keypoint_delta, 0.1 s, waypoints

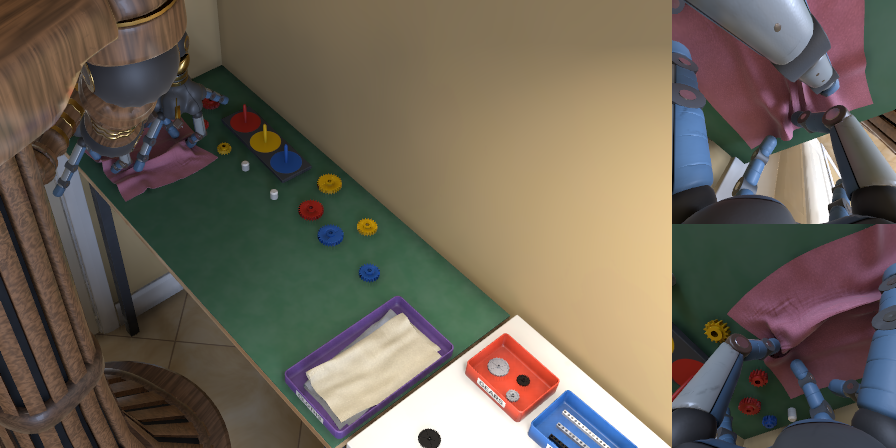R -321 1498 1576, 1 100 0, -80 0 60, 29, tips 0 -21 179, 146 0 158, 0 28 179, -146 0 157. L -490 1495 1491, -10 99 7, 79 12 -59, 38, tips 0 28 179, 143 0 160, 0 -29 179, -142 0 161. Base. Camera 2297, 2 75 66, 100 -3 0

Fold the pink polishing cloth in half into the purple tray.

R503502497493500505508500494t500509500i500500500m500499500r501500500 L503501498488498509514503489t500492500i503500497m500510500r496500496 B500500500
